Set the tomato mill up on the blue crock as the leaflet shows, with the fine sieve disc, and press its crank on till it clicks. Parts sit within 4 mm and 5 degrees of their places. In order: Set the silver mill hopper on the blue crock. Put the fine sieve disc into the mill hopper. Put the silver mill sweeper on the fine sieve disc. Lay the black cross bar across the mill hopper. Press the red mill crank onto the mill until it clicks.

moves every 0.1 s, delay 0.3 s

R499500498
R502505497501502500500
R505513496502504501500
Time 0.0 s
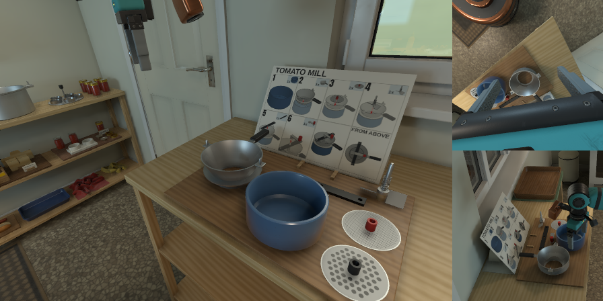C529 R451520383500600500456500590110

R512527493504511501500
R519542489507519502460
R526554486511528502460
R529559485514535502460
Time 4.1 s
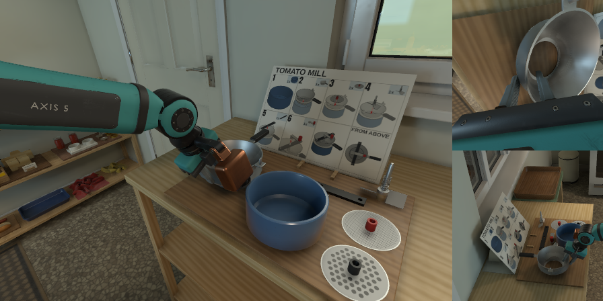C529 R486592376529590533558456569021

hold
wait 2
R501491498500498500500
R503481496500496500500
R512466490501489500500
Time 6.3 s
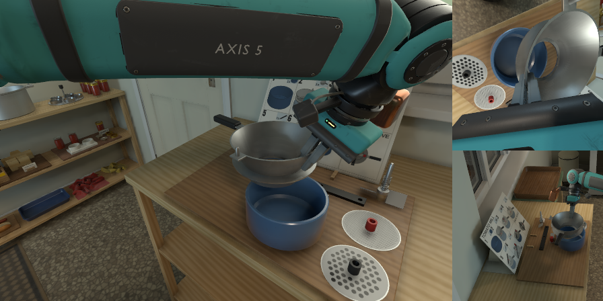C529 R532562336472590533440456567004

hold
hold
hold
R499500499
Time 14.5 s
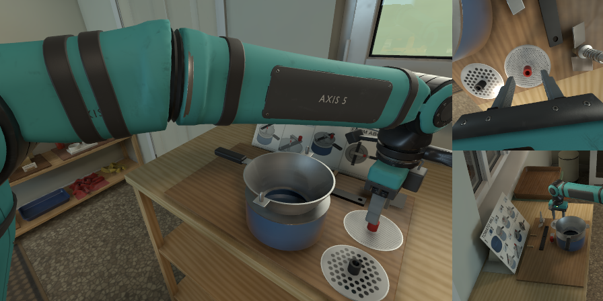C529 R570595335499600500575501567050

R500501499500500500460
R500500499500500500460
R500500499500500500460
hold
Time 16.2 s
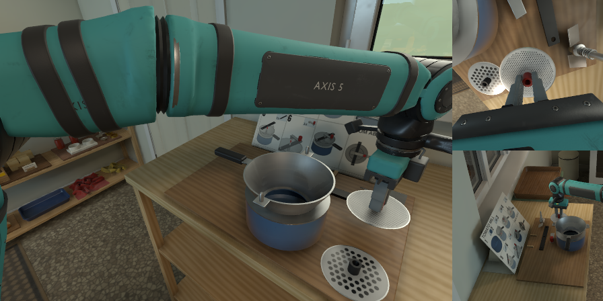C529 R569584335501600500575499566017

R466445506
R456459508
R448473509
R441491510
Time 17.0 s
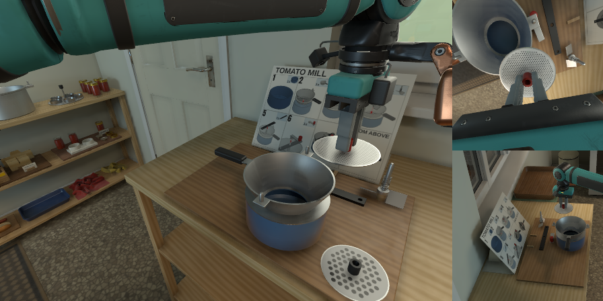C529 R546554339501600500575499566017

R467522506
R481514502
hold
hold
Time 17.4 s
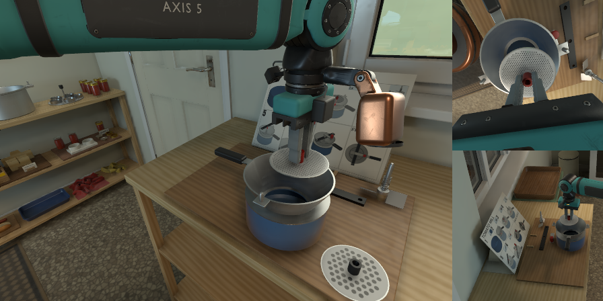C529 R527562343501600500575500566017

hold
R499508499
R499518498
R499535498
R499547498
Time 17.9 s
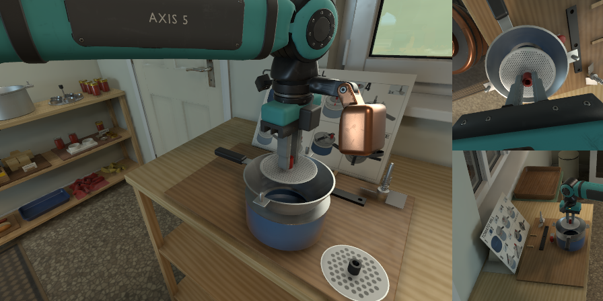C529 R525564343500600500575500566017

R499546498
R499538498
R499527498
R500520499
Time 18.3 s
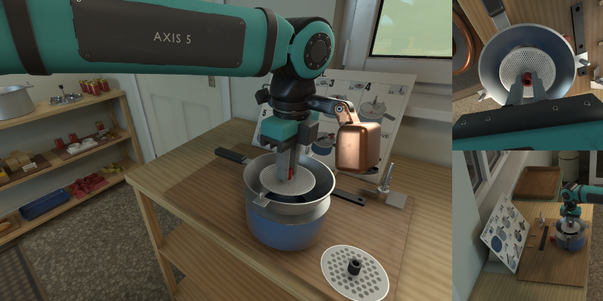C529 R525575343500600500575500566017

R500515499
R500512499
hold
hold
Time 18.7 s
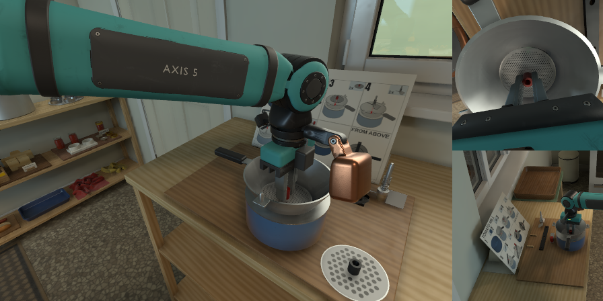C529 R525584343500600500575500566017

R500501499
hold
hold
R499501499500500500524
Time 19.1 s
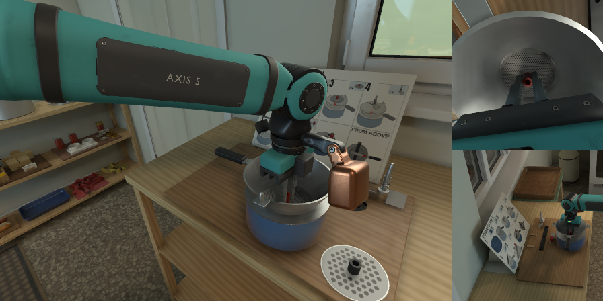C529 R525587343500600500575500566017

hold
hold
hold
hold
hold
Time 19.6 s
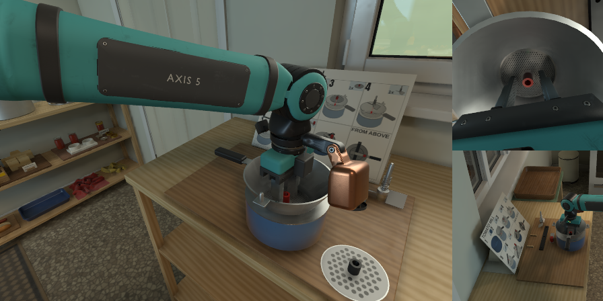C529 R525587343500600500575500566041

R500491499
R501479499
R504460499500499500500
R508447500
R517439502500498500500
R526441504500497500500
R538450506500496500500
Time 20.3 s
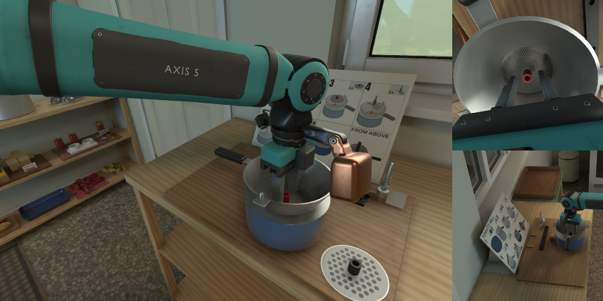C529 R525579343500600500575500566041

R548461508500496500500
R557475510500496500500
R564487512501496500500
R568500512501496500500
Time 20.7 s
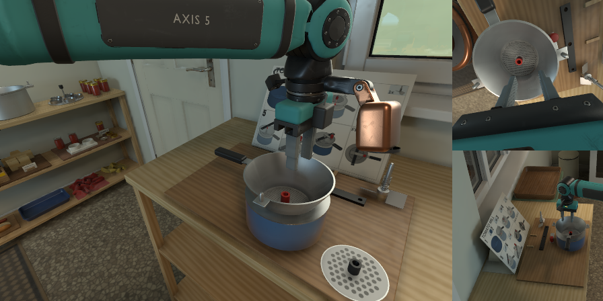C529 R532562344500600500573500568041

R570509513501496500500
R569519512500496500500
R567527512500496500500
R563534511500496500500
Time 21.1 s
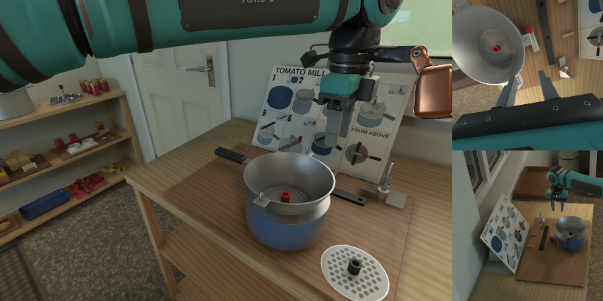C529 R552556349500600500570500572041

R558537510
R546534508500498499500
R533527505
R518516502
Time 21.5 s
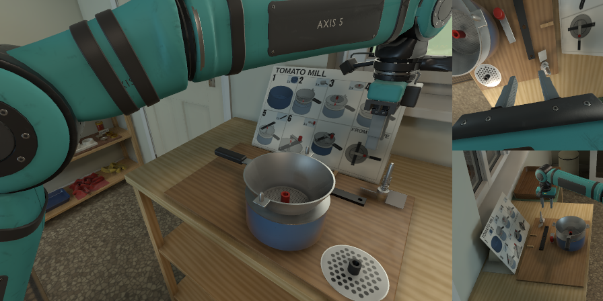C529 R574563354500600500566500575041

hold
hold
hold
hold
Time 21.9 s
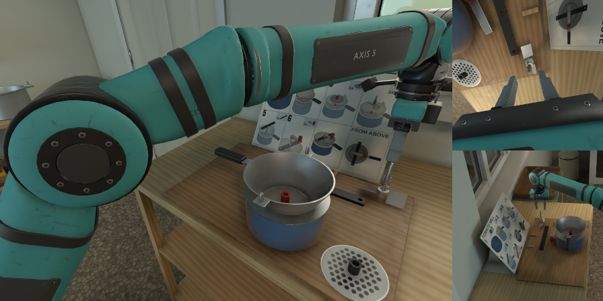C529 R587573357500600500565500576041

R500506499
R499512500
R499522500
R499529500501501501500
R499528499
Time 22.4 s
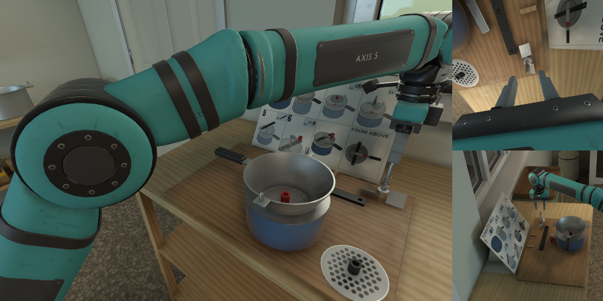C529 R588573357500600500565500576041

R500522499
R499513498
hold
R499502498
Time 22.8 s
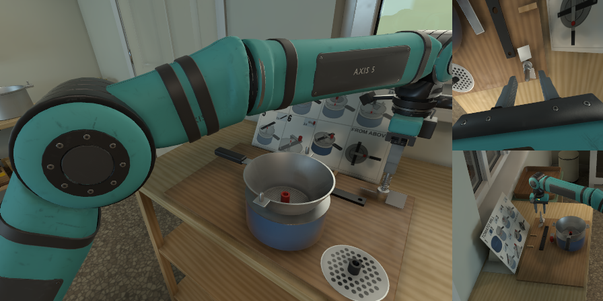C529 R588581357500600500565500576041

R500500499500500499460
R500500499
hold
R499500499500500500500
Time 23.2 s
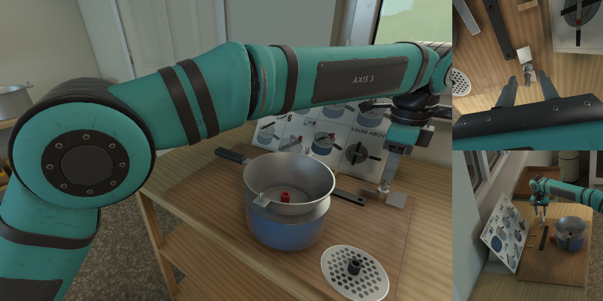C529 R587584357500600500566500576041

hold
hold
R499493499
R499484499
R499472498
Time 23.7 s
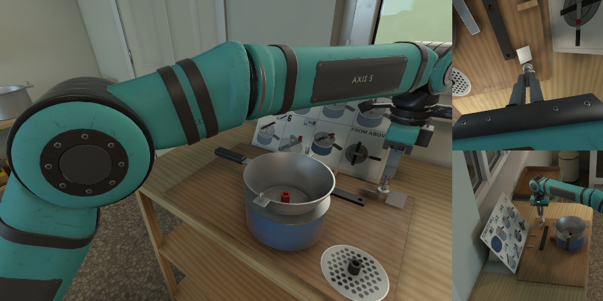C529 R587584357500600500566500575009

R498462498
R494450498
R490440497
R482435495
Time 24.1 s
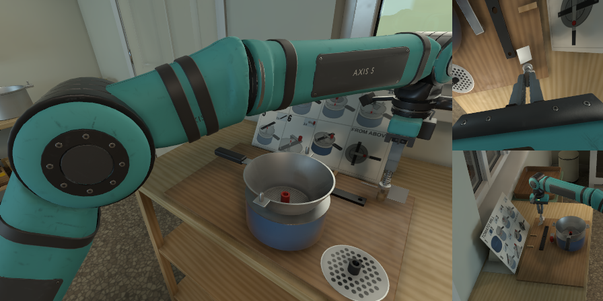C529 R587577357500600500566500576009

R475436493500499500500
R466444491
R458453490
R449464488
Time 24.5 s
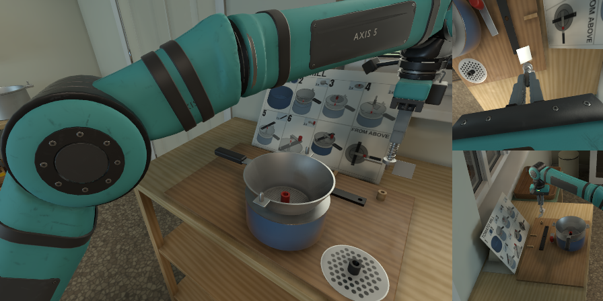C529 R584560356500600500566500575009

R442474487
R436484486
R433493485500499500500
R432501484
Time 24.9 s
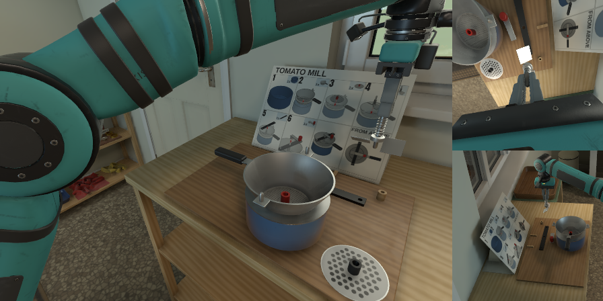C529 R568544353500600500565500576009

R431506484
R432509484
R435511485
R446510487
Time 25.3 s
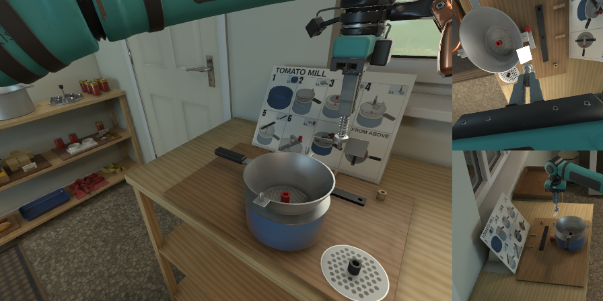C529 R549542348500600500564500577009

R461508490
R478505494
hold
hold
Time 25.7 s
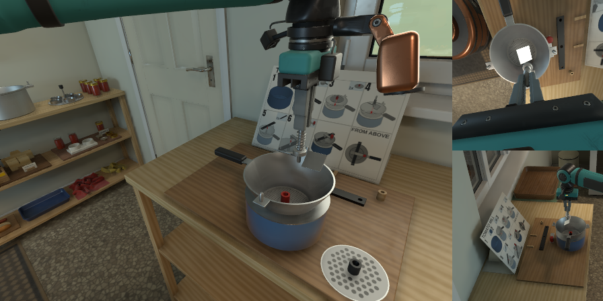C529 R529546344501600500564499577009

hold
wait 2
R499509499
R499519499
R499536499501501500500
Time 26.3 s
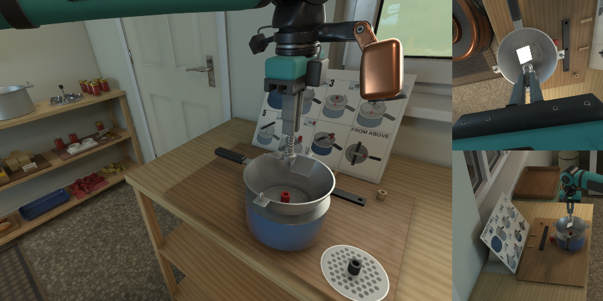C529 R525547343500600500564500577009

R499546498
R499545498
R499535498
R499525498500500500500
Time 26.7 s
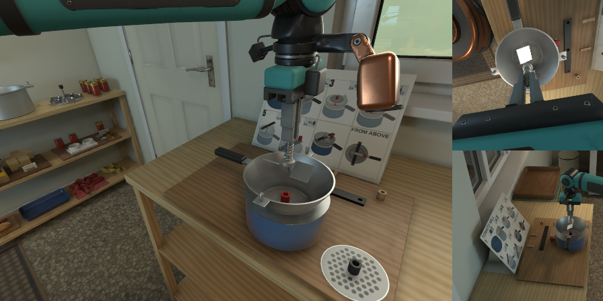C529 R525552343500600500564500577009

R499518498
R500515498
R500512499
R500508499
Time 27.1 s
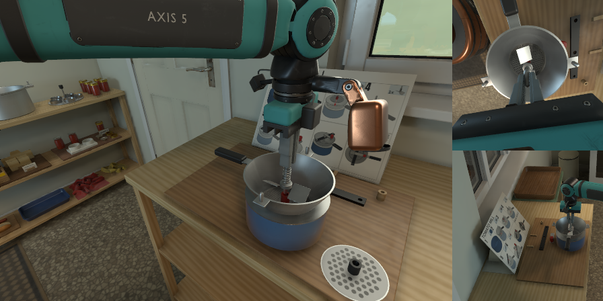C529 R525565343500600501565499576009

hold
hold
hold
R499501498500500500523
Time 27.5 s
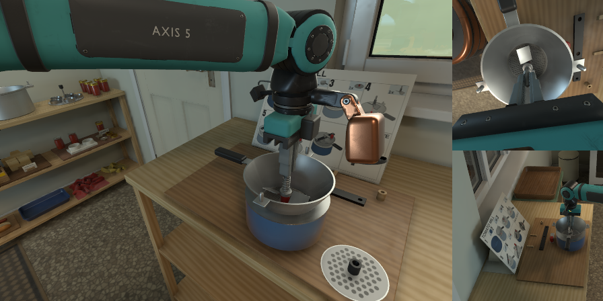C529 R525569343500600501565500576009

hold
hold
hold
R500500499
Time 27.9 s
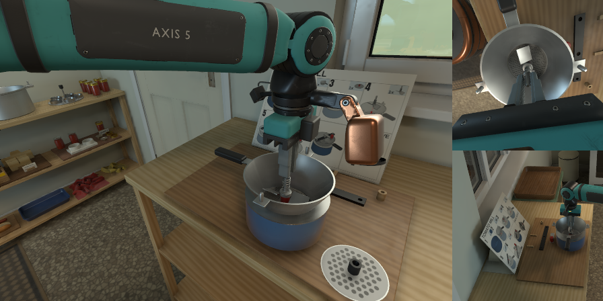C529 R525569343500600501565500576032

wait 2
R500491499
R500480498
R502461497501500501500
R506447497
R513438498502500502500
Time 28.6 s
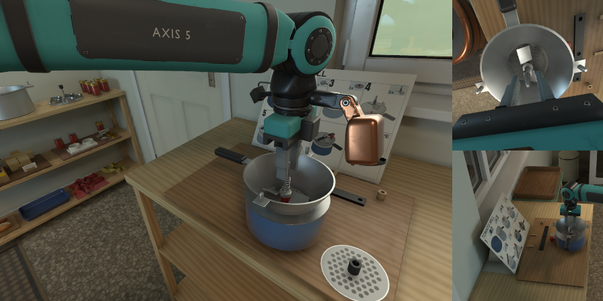C529 R525569343500600501565500576032

R521437502503500503500
R531445511503500504500
R540458522504500505508
R546476533504499505500
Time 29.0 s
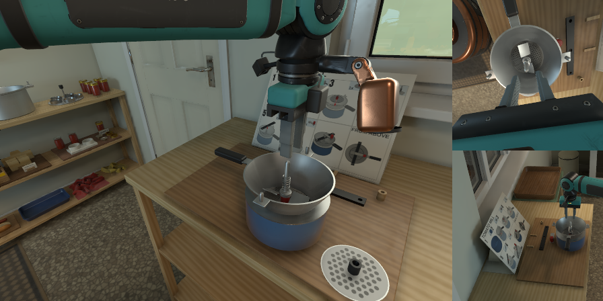C529 R526554342499600501565500576032

R549493540504499505500
R546511541504499505500
R541525538504500505500
R534540532504500505500
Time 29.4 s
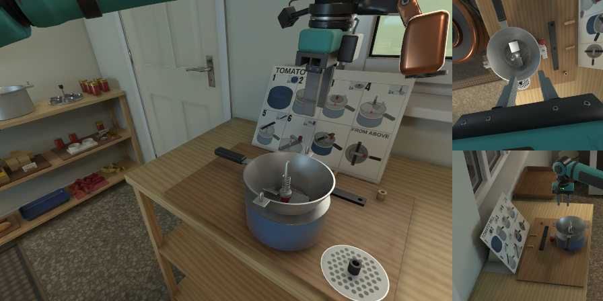C529 R540537350494600506565500576040

R528551526505500505500
R521561520505500505500
R515567514505500504500
R508570508504500504500
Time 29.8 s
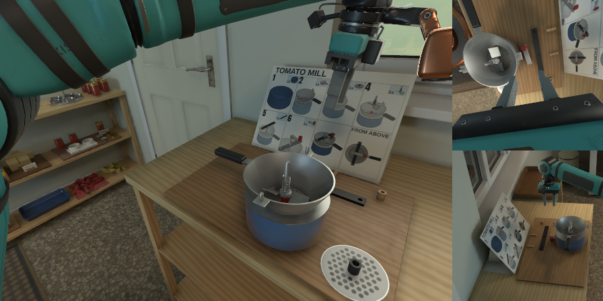C529 R552543362489599509564501576040

R504571504504500504500
R501571502503500504500
R500569500503500503500
R499557500502500502500
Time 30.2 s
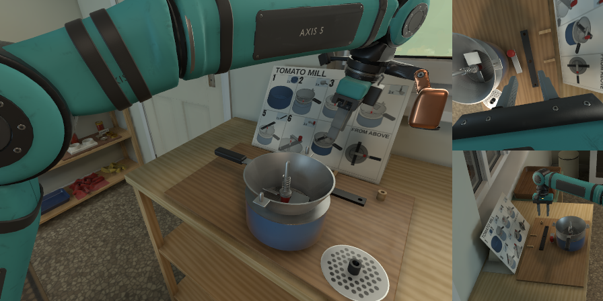C529 R558567368482597514564500577040

R498542499
R499523499501500501500
hold
hold
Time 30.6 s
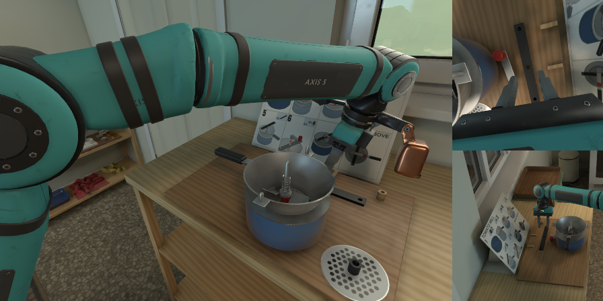C529 R558589369479596517564501577040

hold
hold
R497511501500501499500
R495520503
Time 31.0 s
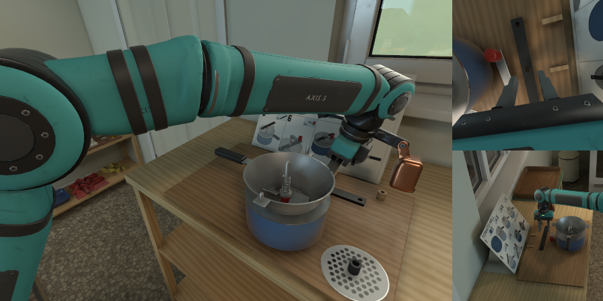C529 R558593369478596517564501577040

R493528504
R493527504
R495519502
hold
hold
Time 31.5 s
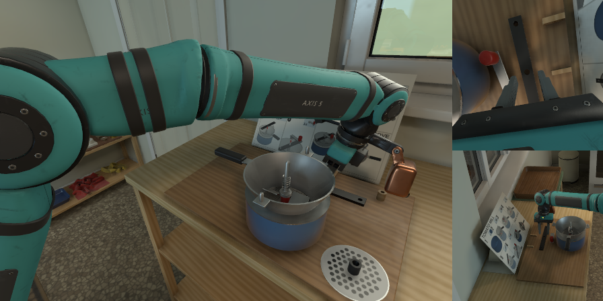C529 R557599370479596518565500576040

R500500498500500500460
hold
hold
R499500499
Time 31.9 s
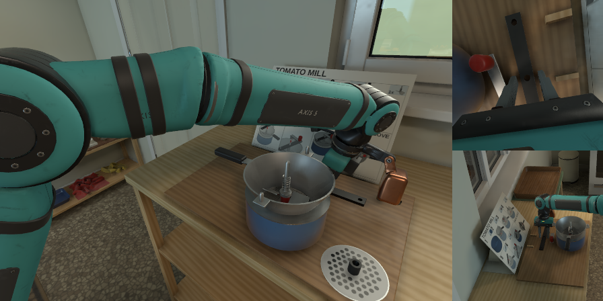C529 R556602371479596518565500576040

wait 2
R500492499501499500500
R501481499500496500500
R503463500500490500500
R505448502500483500500
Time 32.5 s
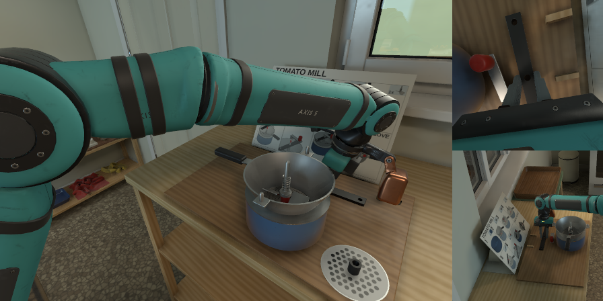C529 R556602371479596517565500576025

R506438503500476500500
R505433503500471500500
R501432499500466500500
R496432495500463501500
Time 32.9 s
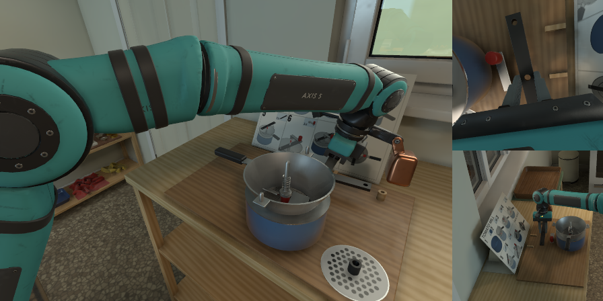C529 R557590371477596515555500584025

R488435488500462501500
R481441483500462501500
R472450475500462501500
R464458468500461500500
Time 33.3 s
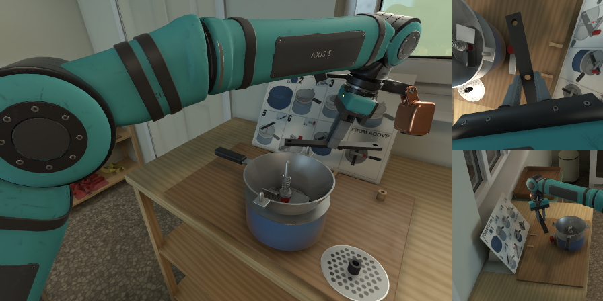C529 R557568371473596505520500598025

R456468462500461500500
R451477458500462500500
R448488456500464500500
R449497456500466500500
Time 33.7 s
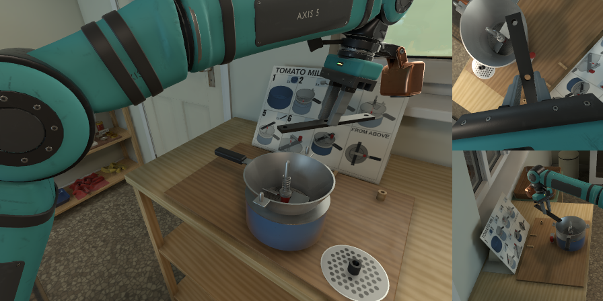C529 R549551363473596493476500597025

R455511462500470500500
R465524470500476500500
R478531481500483501500
R489529489500488501500
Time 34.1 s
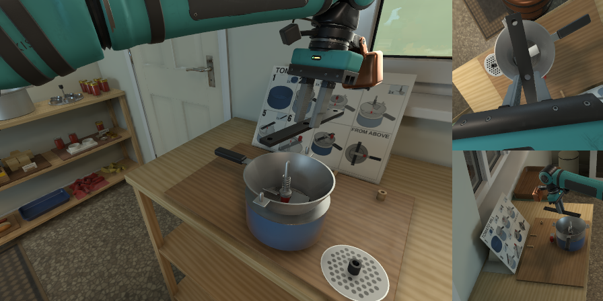C529 R532547349479596483439501579025

R495519495
hold
hold
hold
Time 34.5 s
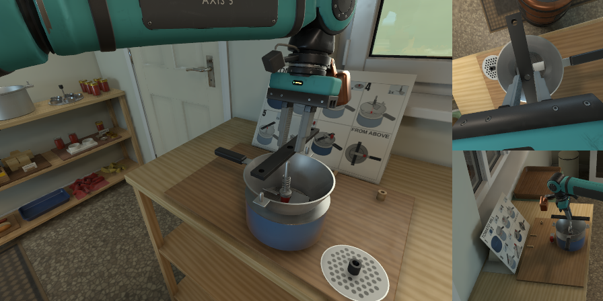C529 R525557343482596478424500565025

R499505499501500499500
R499510499
R499514499
R499514498
R500514498
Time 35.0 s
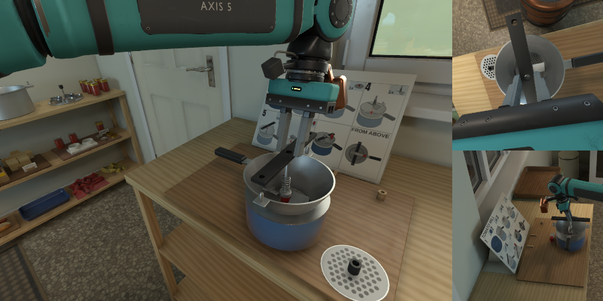C529 R525558343482596479424500564025

R500513498
R500513498
R500514498
R500512498
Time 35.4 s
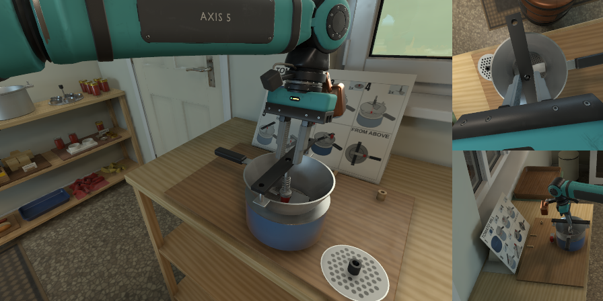C529 R525562343483596479423500564025

R500510499
R499507499
hold
hold
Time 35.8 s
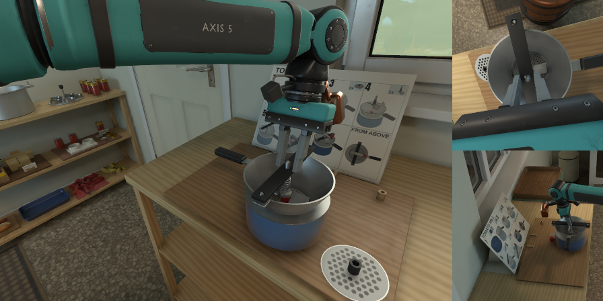C529 R525567343483596479423500564025

hold
R500500499501500500523
hold
hold
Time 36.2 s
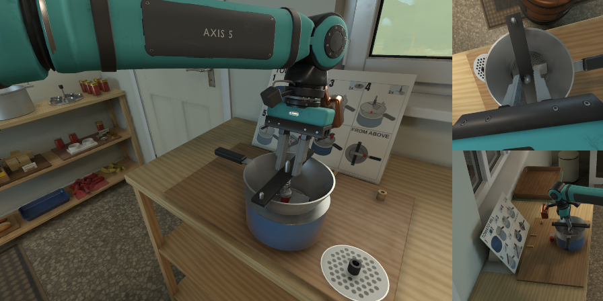C529 R525568343483596479423500564025

hold
hold
hold
R501492500
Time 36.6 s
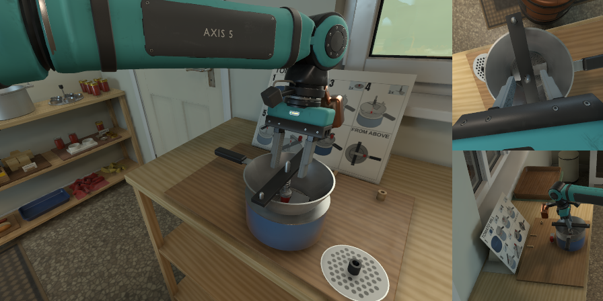C529 R525568343482596480423500564048

R503481502500501500500
R505463505500505500500
R506452506500509500500
R510452505500514500500
R516462503499519500488
R531479505499527501500
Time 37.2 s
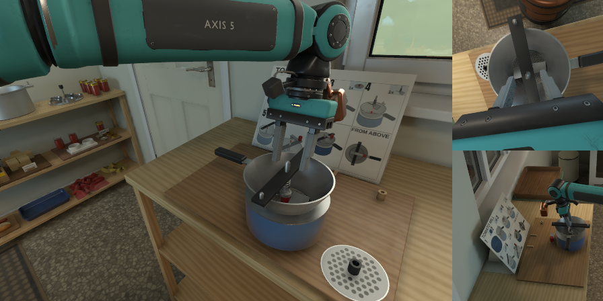C529 R526563344482596480424500565048

R545494509499534502500
R554510511500540504500
R554521512500543505500
R546533510500545507500
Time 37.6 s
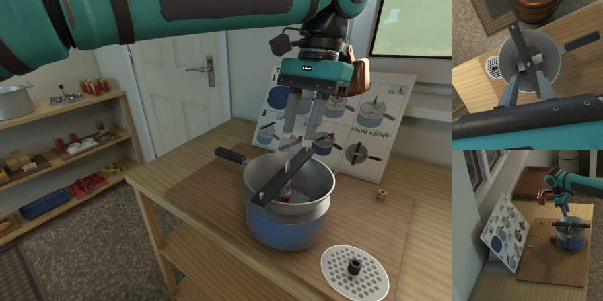C529 R532549346478596484442500582036

R538543509501545508500
R528553508501545509500
R520559507502544509500
R512564506502542509500
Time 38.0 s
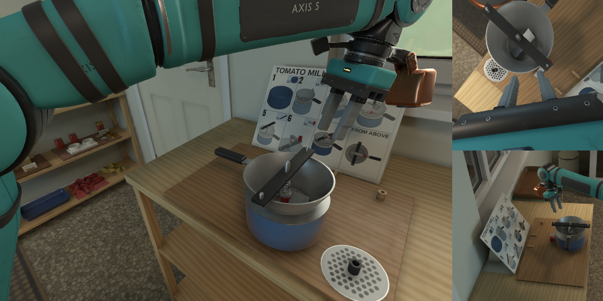C529 R549556351468595497487499599036

R506565504502538508500
R502556502501529506500
R501542501501519504500
R500524500500510502500
